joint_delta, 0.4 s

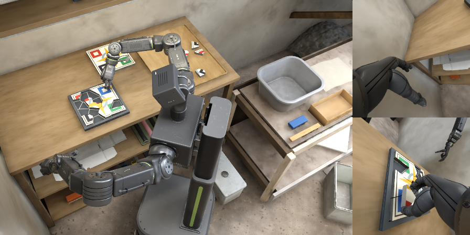R joints 90 70 -96 92 126 -65 -92, 501 -308 67, 25 4 -97, -15 99 0, 40, tips 13 12 104, 20 66 105, 6 64 105, -9 35 47, -18 35 43. L joints -32 134 16 116 79 -26 57, 519 269 110, 0 -1 -100, -98 18 0, 79, tips 13 7 104, 20 -85 106, 5 -85 105, -8 -34 55, -18 -33 50. Torso joints 635. Base. Camera -92 844 1492, 10 -59 -80, -97 -25 6

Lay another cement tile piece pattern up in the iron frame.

R482275511338524469441485t501516497i500492499m500492498r500500500l500500500 L501499499501500500499499t500501500i500501500m500500500r500500500l499500499 B500500500
